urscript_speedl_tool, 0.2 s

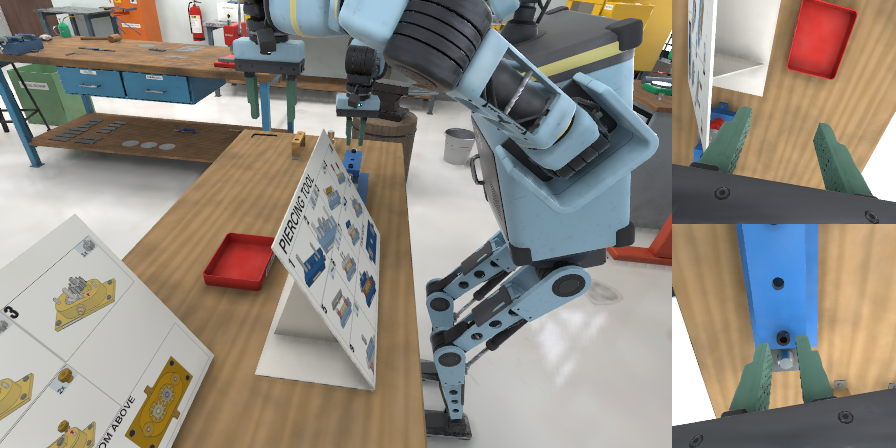R 70 386 991, -1 100 0, -100 -1 -4, 23. L -106 219 683, 1 100 0, -99 1 12, 57. Base. Camera 1380, 3 56 83, 100 -5 0

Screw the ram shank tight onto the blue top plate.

speedl(in_tool([-0.115, 0.020, -0.040, 0.00, 0.01, -1.17]), a=5) # right
rq_move(151) # right
speedl(in_tool([0.000, 0.000, 0.000, 0.00, 0.00, 0.00]), a=5) # left
rq_move(123) # left
set_base([0.000, 0.000, 0.00])
